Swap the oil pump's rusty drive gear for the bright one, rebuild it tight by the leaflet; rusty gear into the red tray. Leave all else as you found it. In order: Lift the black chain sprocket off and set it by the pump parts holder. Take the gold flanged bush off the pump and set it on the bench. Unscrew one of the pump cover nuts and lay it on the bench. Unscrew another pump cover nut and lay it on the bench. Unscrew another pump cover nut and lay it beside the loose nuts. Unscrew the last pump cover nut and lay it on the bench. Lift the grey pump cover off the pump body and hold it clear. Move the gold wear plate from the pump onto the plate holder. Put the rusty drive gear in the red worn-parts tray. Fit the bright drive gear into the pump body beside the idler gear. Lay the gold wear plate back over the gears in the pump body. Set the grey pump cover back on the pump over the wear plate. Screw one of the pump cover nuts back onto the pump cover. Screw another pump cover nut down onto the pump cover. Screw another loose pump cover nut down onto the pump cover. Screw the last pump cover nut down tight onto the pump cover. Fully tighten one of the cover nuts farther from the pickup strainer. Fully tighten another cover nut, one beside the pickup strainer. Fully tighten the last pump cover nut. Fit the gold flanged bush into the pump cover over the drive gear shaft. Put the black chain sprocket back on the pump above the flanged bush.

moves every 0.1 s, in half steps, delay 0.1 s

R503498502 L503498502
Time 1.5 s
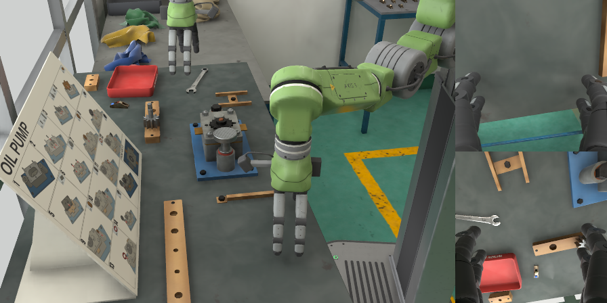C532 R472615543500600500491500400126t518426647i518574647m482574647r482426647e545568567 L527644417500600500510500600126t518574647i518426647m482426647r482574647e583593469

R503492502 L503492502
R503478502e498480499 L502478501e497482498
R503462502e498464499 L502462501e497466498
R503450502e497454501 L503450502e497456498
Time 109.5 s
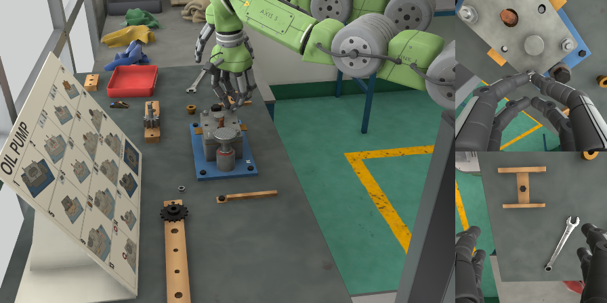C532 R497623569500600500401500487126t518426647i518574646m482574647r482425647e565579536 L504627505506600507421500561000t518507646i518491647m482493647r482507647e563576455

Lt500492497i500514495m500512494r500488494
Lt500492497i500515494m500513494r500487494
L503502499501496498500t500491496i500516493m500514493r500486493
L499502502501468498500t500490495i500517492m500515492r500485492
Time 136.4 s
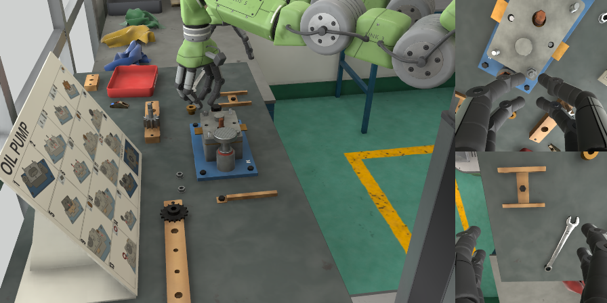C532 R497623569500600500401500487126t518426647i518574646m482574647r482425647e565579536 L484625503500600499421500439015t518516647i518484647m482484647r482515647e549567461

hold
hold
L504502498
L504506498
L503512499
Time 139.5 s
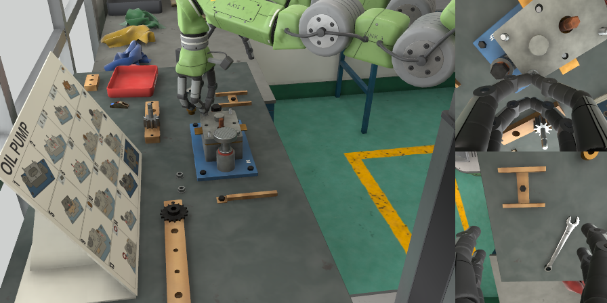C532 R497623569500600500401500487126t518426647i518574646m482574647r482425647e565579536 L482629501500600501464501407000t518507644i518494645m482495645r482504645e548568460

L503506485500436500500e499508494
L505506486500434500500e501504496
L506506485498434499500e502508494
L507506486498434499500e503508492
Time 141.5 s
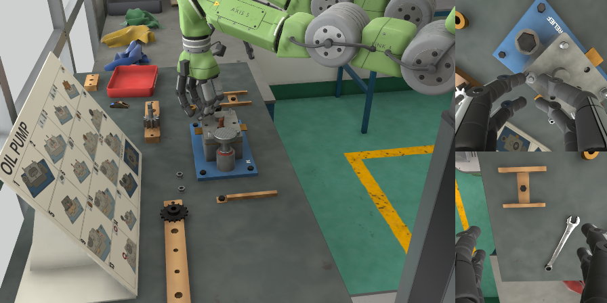C532 R497623569500600500401500487126t518426647i518574646m482574647r482425647e565579536 L484628496500600500569500428015t518516647i518485646m482486647r482514646e551571457

L494498515502618501500
L499496516501620503500t500498500i500502500m500501500r500499500
L506498516501618503500t500496498i500505498m500505498r500495498
L510498514500618500500t500498500i500503500m500502500r500498500
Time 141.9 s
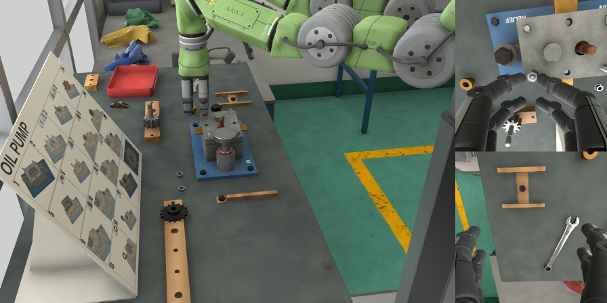C532 R497623569500600500401500487126t518426647i518574646m482574647r482425647e565579536 L482628500500600500489500401012t518514647i518486647m482486647r482514646e548572459

L513500513500618500500t500495500i500505500m500505500r500496500
L512500511502610501500t500502501
L511502505500570500500t500502500i500505500m500504500r500496500
Li500502500m500505500r500496500e501512503
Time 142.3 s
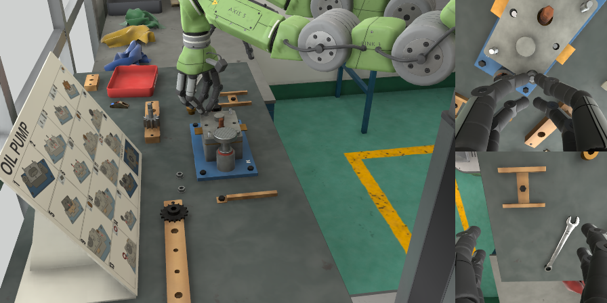C532 R497623569500600500401500487126t518426647i518574646m482574647r482425647e565579536 L484629503500600501420501439006t518512647i518490647m482491646r482510646e549575461

L504500498500504500500i500500499m500505500r500496500
Lr500496500
Lt500496498i500507497m500506497r500494497
L502498497t500494498i500510497m500508496r500492496
hold
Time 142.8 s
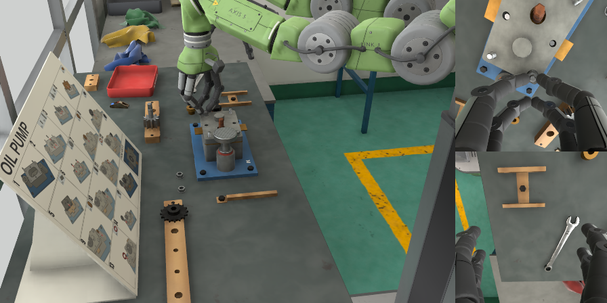C532 R497623569500600500401500487126t518426647i518574646m482574647r482425647e565579536 L484629503501600500417501444006t518513646i518491646m482494647r482507647e549576461

Li500508497m500508496
L501500496499496502500t500497499i500509496m500509495r500492496
L497500493499470502500t500496499i500510496m500510495r500490496
L493500488500426500500t500495498i500512495m500511494r500489495
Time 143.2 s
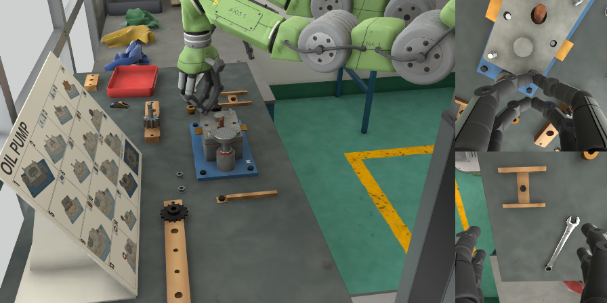C532 R497623569500600500401500487126t518426647i518574646m482574647r482425647e565579536 L484628503500600500420500441000t518509645i518494646m482495646r482507646e549576461

L492500483502394501500i500512494m500513494r500488494e493492493
L493500478500382500500t500495497i500514493m500514493r500487493e496496492
L497500479500380500500t500494497i500515492m500515492r500485493
L503500478500380500500t500493497i500516492m500516492r500484493
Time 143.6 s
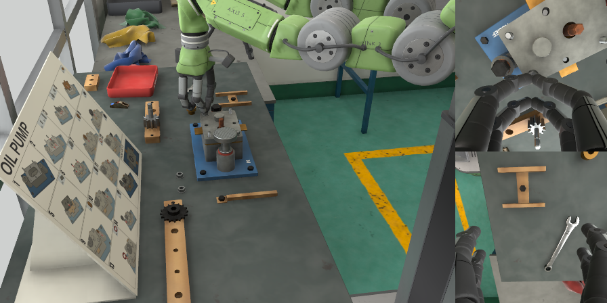C532 R497623569500600500401500487126t518426647i518574646m482574647r482425647e565579536 L482628501500600500472500404000t518508644i518494646m482495646r482506645e548574460

L508500477500382500500i500517491m500517491r500483492
L512500479500382500500t500491496i500519490m500519490r500482491
L515500481500382500500t500491495i500520489m500520489r500481489
L520500485498382499500t500490495i500521488m500521488r500480489
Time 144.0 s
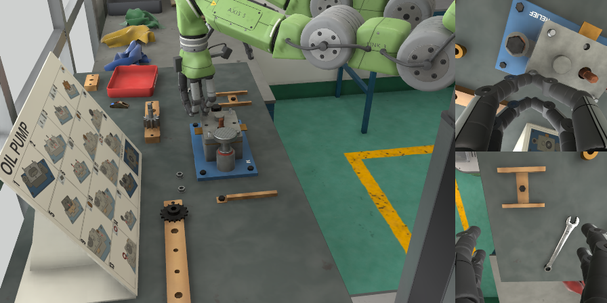C532 R497623569500600500401500487126t518426647i518574646m482574647r482425647e565579536 L483628497500600501556501417000t518508645i518494646m482495646r482506646e550572457

L517500490499410497500t500491496i500519490m500519490r500482491
L513500495500458500500t500496499i500510495m500509495r500491496
L506500499500518500500t500504502i500498499m500497500r500502500
L497500505500574500500t500507503i500494500m500493501r500506501
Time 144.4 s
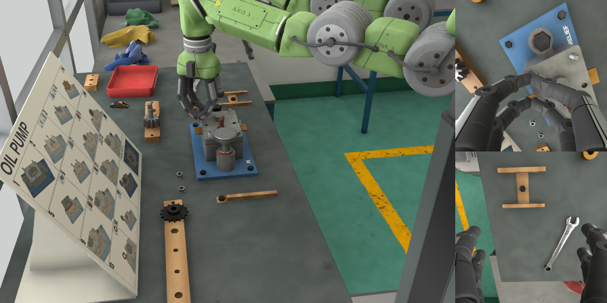C532 R497623569500600500401500487126t518426647i518574646m482574647r482425647e565579536 L485628495499600501593501464000t518505644i518493646m482495646r482506646e552571456

L492500509500608500500
L492498512499618502500i500496501
Re496498502 L494498515499620502500i500497501e485512514
L498498518500620500500
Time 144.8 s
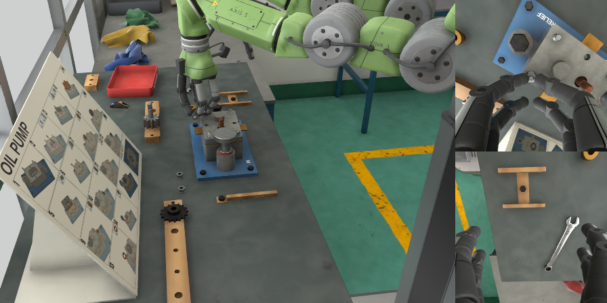C532 R497623569500600500401500487126t518426647i518574646m482574647r482425647e565579536 L483628497500600500552500415007t518512646i518489646m482489647r482511646e550571457

L502496516500618500500i500500501
L504496515502618501500
L510500514502618501500i500505500m500505500r500495500
L513498513501618503500i500506499
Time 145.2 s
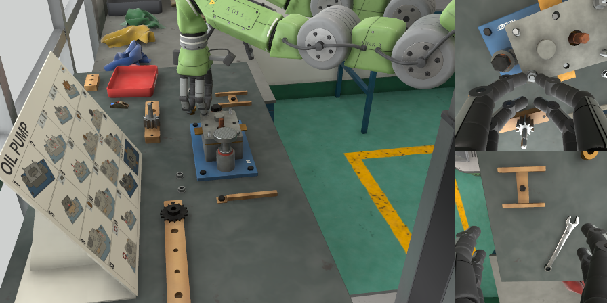C532 R497623569500600500401500487126t518426647i518574646m482574647r482425647e565579536 L483628501501600500458501409009t518512646i518487647m482488647r482512647e548574461

L513500509499594502500i500507499m500505500r500495500
L511502502500550500500i500502500
L504500498500514500500t500494498i500509496m500508496r500492496
L501500496500496500500t500493498i500509496m500509496r500492496
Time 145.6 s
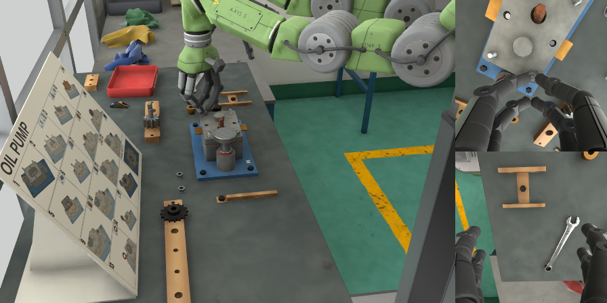C532 R497623569500600500401500487126t518426647i518574646m482574647r482425647e565579536 L484628503500600500417500445004t518512646i518492647m482493647r482507647e549576461

L498500492500466500500r500492496
L493500488500422500500t500496498i500509496m500509496r500491496
Re497498501 L492500483500392500500t500496498i500510495m500510495r500490495e494492494
L495500479500382500500t500495498i500512495m500511495r500489495
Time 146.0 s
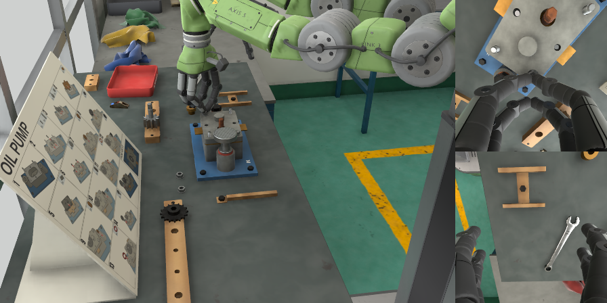C532 R497623569500600500401500487126t518426647i518574646m482574647r482425647e565579536 L483628502500600500443500418000t518508645i518493646m482494646r482506646e548574461

L497500479500380500500t500494498i500513494m500513494r500488494
L503500478500382500500t501493497i500514493m500514493r500487493
L507500478500382500500t500492496i500515492m500515492r500485492
L512502479500382500500t500492496i500517492m500516492r500484492
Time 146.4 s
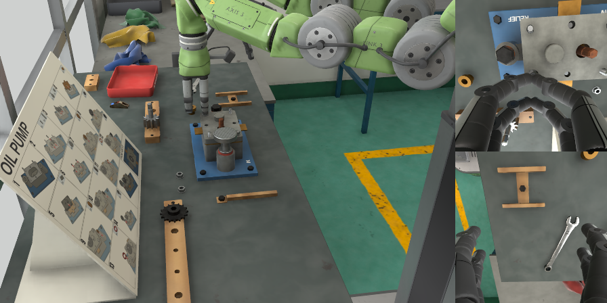C532 R497623569500600500401500487126t518426647i518574646m482574647r482425647e565578536 L482628498500600500526500403000t518507645i518494646m482495646r482506645e549572458

L517500482500382500500t500491496i500518491m500517491r500483492e512496489
Re496508502 L520500485500382500500t500490495i500519490m500518490r500482491e513496492
L518500491501408498500t500491496i500517491m500516492r500484492e509496494
Lt500497498i500508495m500507496r500493496
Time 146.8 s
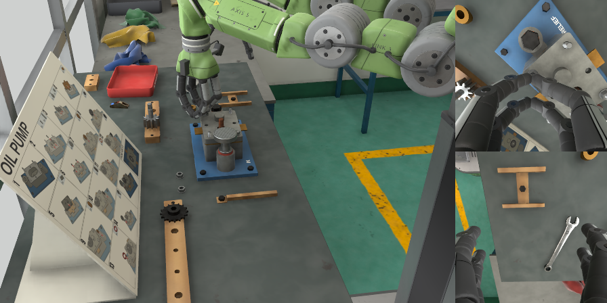C532 R497623569500600500401500487126t518426647i518574646m482574647r482425647e565579536 L484628496499600501586501448000t518507645i518493646m482495646r482505646e551571456

L504500501498518499500t500503501i500498499m500497500r500503500
L497498505498574499500t500505502i500495500m500493501r500506501
L492498512500610500500i500495501m500494501r500506501
L491498513502620501500i500496501
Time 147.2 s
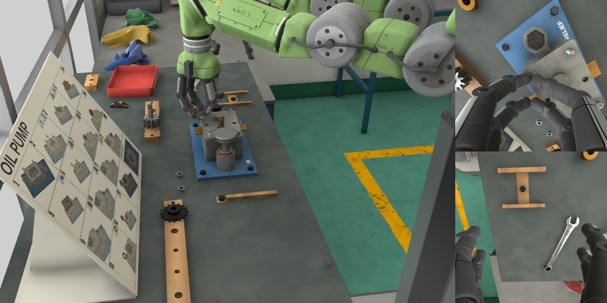C532 R497623569500600500401500487126t518426647i518574646m482574647r482425647e565579536 L484628496501600500577500436004t518510646i518490646m482491646r482509646e550571457

L494498515501620503500
L497498515499618502500i500499500
L502498516500618500500
L506498516502618501500t501500500i500501500
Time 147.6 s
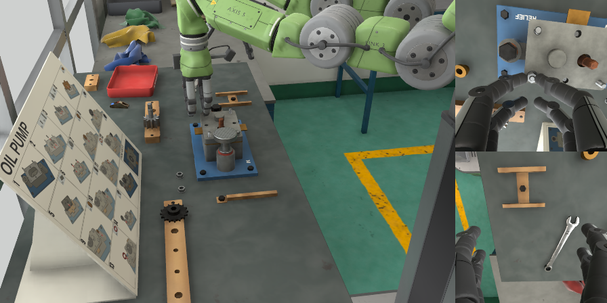C532 R497623569500600500401500487126t518426647i518574646m482574647r482425647e565579536 L482628499500600500511500401009t518512647i518487647m482488647r482512646e549572459

L510498514502618501500t500494500i500505500m500505500r500495500
L513500513499618502500t500499500
Re497498501 L512500511501594503500i500505500m500505500e502520508
Re497496501 L509502504500548500500i500505500m500505500r500495500e501516503
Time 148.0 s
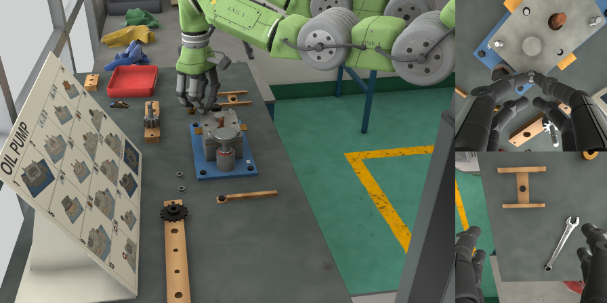C532 R497623569500600500401500487126t518426647i518574646m482574647r482425647e565579536 L484628503500600500425500434003t518510647i518491647m482492647r482509647e549576461

Lt500494498i500506498m500506498r500495498
Lt500485494i500517491m500517491r500483491
Lt500477489i500527483m500528483r500473483
L501502496500496500500t500478488i500529481m500530480r500471481
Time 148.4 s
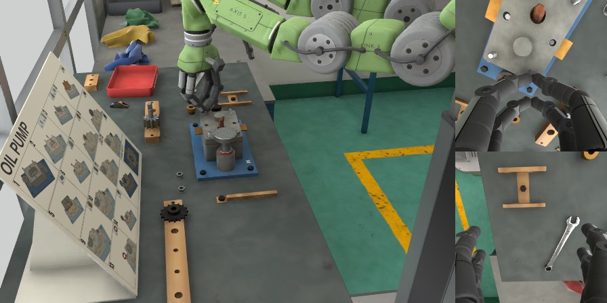C532 R497623569500600500401500487126t518426647i518574646m482574647r482425647e565579536 L484628504500600500417500444000t518508646i518494646m482494646r482506646e549577462

L501502496500494500500m500529481
L500502493502468501500
L495502487502424501500
L492502483500392500500
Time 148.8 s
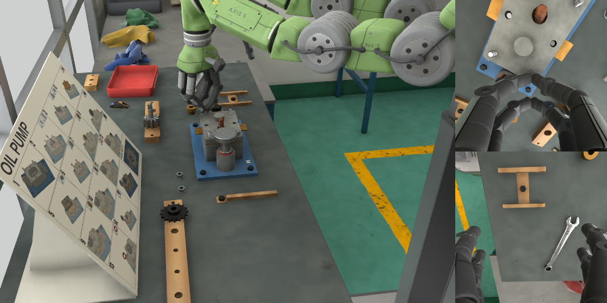C532 R497623569500600500401500487126t518426647i518574646m482574647r482425647e565579536 L484628503500600501427500432000t518507646i518493646m482495646r482505645e548576461

L495502479500380500500
L500502478500378500500
L504502476501378498500e503492488
L509502480501380498500e504498491
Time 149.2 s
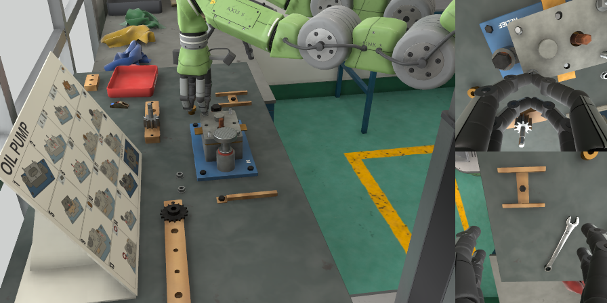C532 R497623569500600500401500487126t518426647i518574646m482574647r482425647e565579536 L482628500500600500493500400000t518507646i518493646m482495646r482505645e548573460

Re495508504 L513502480498380499500
L517502482498378499500
L522502486500378500500
L518502491500406500500t500481489i500527483m500525484r500474484
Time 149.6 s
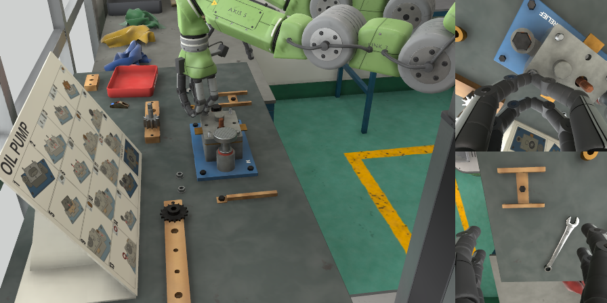C532 R497623569500600500401500487126t518426647i518574646m482574647r482425647e565580536 L483628496500600500579500438000t518507646i518493646m482495646r482505645e551571456

L512500496501454498500t500490495i500515492m500513493r500486493
L504500501501514498500t500501499i500500498m500498499r500501499
L496500507500572500500t501506501i500495500m500493501r500507501
L492500512500606500500i500495501
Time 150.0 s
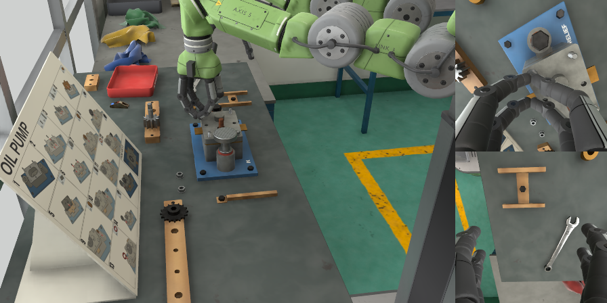C532 R497623569500600500401500487126t518426647i518574646m482574647r482425647e565580536 L484628495500600501588501452000t518506645i518492646m482493646r482506645e551571456

L492498512500618500500t501506501i500495501
L494498513499618502500t500504501i500498501
L498498513499618502500
L503498514500618500500t499500500
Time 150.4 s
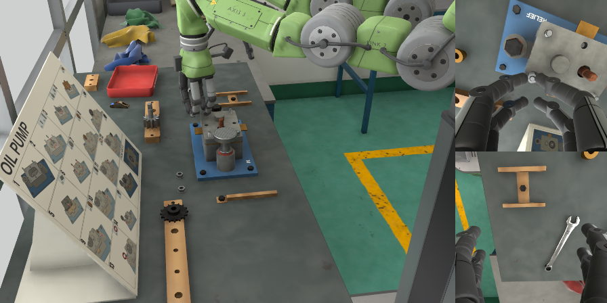C532 R497623569500600500401500487126t518426647i518574646m482574647r482425647e565580536 L482628498500600500532500405009t519513646i518488647m482489646r482512646e549572458

L504498515502618501500t500499500
L510498514502618501500t500494500i500506500m500505500r500496500
L514500512501618503500t500495500
L513500509500594500500t500499500i500506500m500505500r500496500
